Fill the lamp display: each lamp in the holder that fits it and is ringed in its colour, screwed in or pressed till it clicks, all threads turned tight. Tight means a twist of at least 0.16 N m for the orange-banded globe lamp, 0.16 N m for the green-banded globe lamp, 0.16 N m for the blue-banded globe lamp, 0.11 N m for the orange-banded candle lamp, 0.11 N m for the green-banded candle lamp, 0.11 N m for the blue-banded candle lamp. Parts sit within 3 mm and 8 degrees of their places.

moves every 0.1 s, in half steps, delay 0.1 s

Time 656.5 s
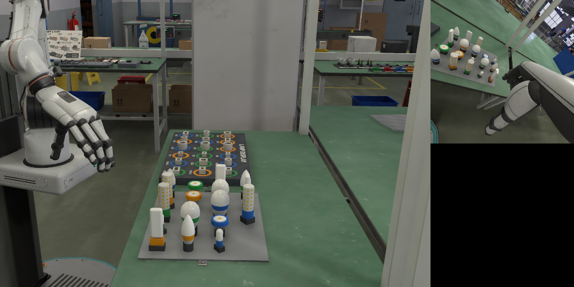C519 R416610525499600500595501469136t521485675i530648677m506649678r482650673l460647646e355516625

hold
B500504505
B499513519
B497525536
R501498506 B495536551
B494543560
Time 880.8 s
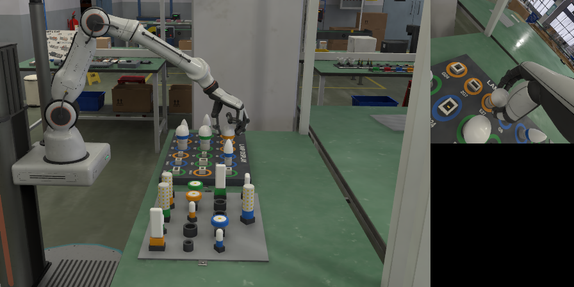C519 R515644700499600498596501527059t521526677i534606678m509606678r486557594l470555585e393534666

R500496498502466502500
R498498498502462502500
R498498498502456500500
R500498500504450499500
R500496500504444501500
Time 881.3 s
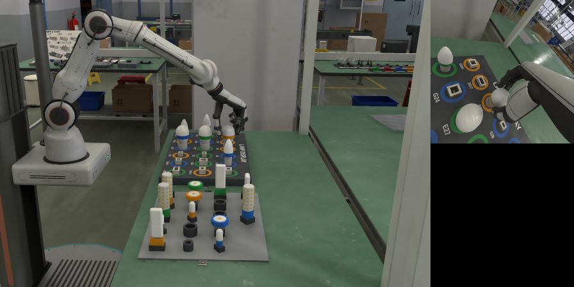C519 R515644700500600498577501564059t521526677i534606678m509606678r486557594l470555585e399536664

R500498500502434502500
R500498498502424502500
R498498498502426502500
R498498498502434502500
R498498498502458502500
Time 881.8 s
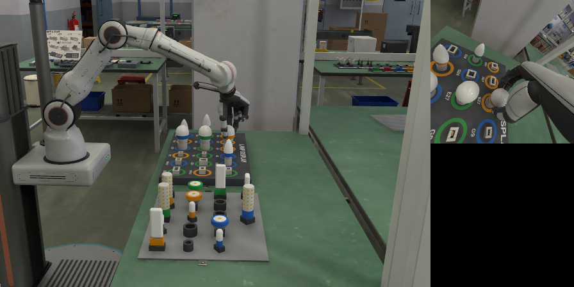C519 R515644700501600498529502596059t521526677i534606678m509606678r486557594l470555585e411543662

hold
hold
R498498500500500502500
hold
Rt501501500
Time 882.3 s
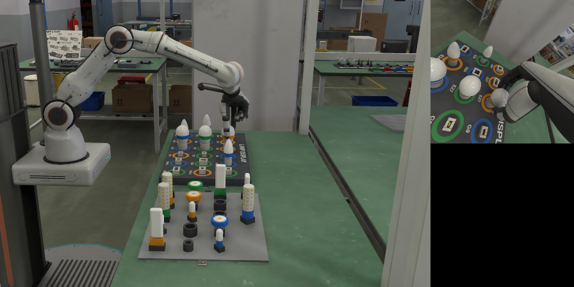C519 R515644700500600499516501599059t521526677i534606678m509606678r486557594l470555585e416548661

R498498498500502500500t501506500i500495500m500495500
R498498498500506500500
R498496498500508500500t500505500i500495500m500495500
R498496498500510500500t500499500i500496500m500495500
R500498500502510500500i499500500m500499500
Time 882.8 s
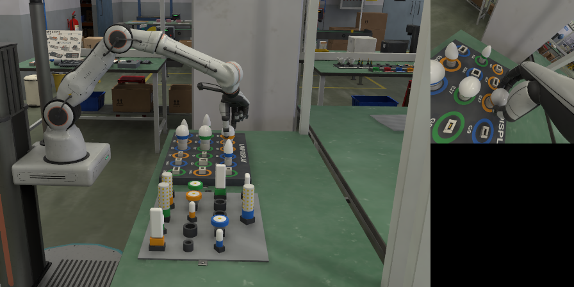C519 R515644700499600499520501598050t521530677i534601678m509601678r486557594l470555585e415547661

R500498498502512500500t501507499i499498500m500498499r500500499l500500499
R497498496500518500500t501514498i499497500m500497499r500500496l500500496
R498498498500526498500t501516497i499494499m500494498l501501496
R498498500500544498500t501514497i499493498r500500496l501501496
R498498500500564498500t501515497i499492498m500492498r500500496l501501496
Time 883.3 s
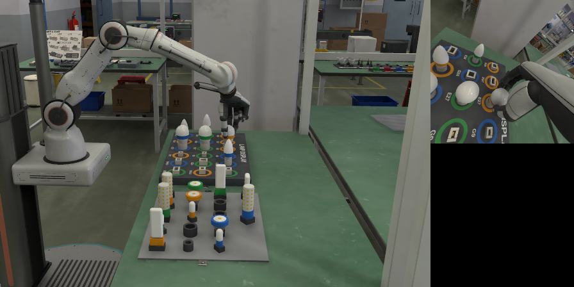C519 R515645700499600500538501592047t521532677i533600678m509600678r486557591l470556581e412544661

R498498500498572498500r500500496
R498496500498566498500m500493498r500501496l500501497
R498498498500558498500t502515497r500501496l500501497
R498498498500548498500
R498498498498544498500r500501496l500501497
